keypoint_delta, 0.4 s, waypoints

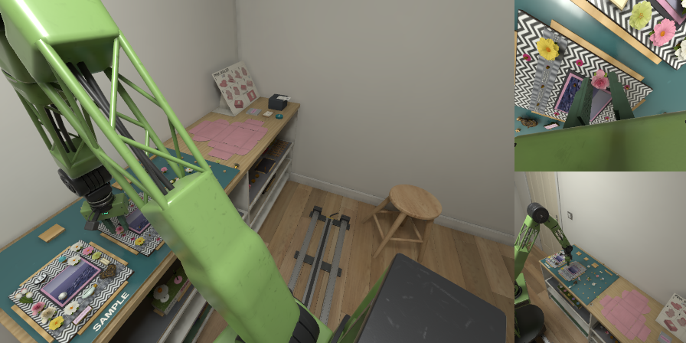R -461 622 455, 0 100 0, -94 0 -34, 28. Base. Camera 671, 0 63 78, 100 0 0

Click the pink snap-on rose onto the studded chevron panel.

R500512499496501500505501504 B500500500
